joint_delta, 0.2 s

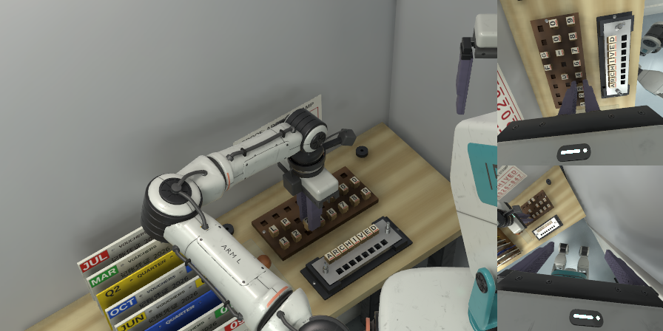R joints 145 0 -119 52 149 -107 46, 440 -32 1188, 0 0 -100, 0 -100 0, 128. L joints 112 52 -120 101 101 -76 -7, 467 286 832, 0 -1 -100, -77 -64 0, 16. Torso joints 269. Camera -490 200 2149, 63 13 -76, 10 -99 -9

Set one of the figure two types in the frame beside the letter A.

R500501500503500502501500 L526508506548508482538484
